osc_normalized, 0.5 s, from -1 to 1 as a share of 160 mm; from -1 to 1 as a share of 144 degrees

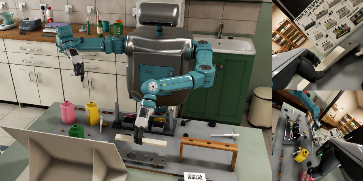R 464 -329 254, -1 0 -100, 72 70 0, 40, tips 15 9 124, 15 84 126, 6 44 74. L 674 26 93, 3 -4 -100, -100 -3 -3, 24, tips 16 -29 124, 23 -68 125, 6 -67 125. Base. Camera 1622 247 834, -86 -21 -46, -24 97 0

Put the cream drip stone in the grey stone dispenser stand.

[0.000, 0.000, 0.000, 0.000, 0.000, 0.000, 0.18, 0.000, 0.000, 0.000, 0.000, 0.000, 0.000, 0.000, 0.000, 0.000, -0.774, -0.170, 0.000, 0.006, -0.028, -0.005, 0.81, 0.000, 0.000, 0.000, 0.000, 0.000, 0.000, 0.000, 0.000, 0.000, 0.000, 0.000, 0.000]
